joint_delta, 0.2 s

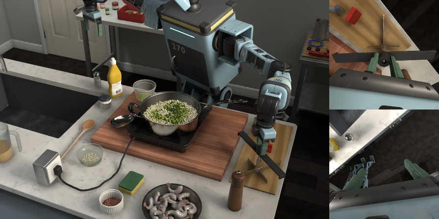R joints 26 105 4 111 110 -98 22, 339 -486 249, 0 0 -100, 0 -100 0, 110. L joints 102 78 -77 60 -96 97 -54, 415 694 136, 0 1 -100, 60 80 1, 31. Torso joints 480. Base. Camera 1527 1280 1152, -58 -59 -57, -71 70 0

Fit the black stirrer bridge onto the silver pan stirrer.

L480502496503509478502469 B500500500
